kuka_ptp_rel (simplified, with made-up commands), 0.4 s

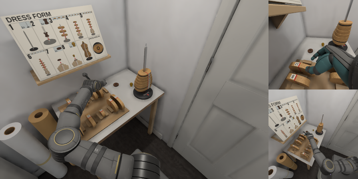R joints -36 78 -84 87 77 35 68, 640 -200 156, 73 0 -69, -15 -98 -15, 16, tips 13 19 104, 13 59 105, 6 36 62. Torso joints 439. Base. Camera -1 100 718, 52 -53 -67, -71 -71 0

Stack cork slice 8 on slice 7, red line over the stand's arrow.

PTP_REL {A1 1.95, A2 6.06, A3 -0.68, A4 -9.54, A5 -5.27, A6 0.52, A7 5.10}
GRIP(15.6)
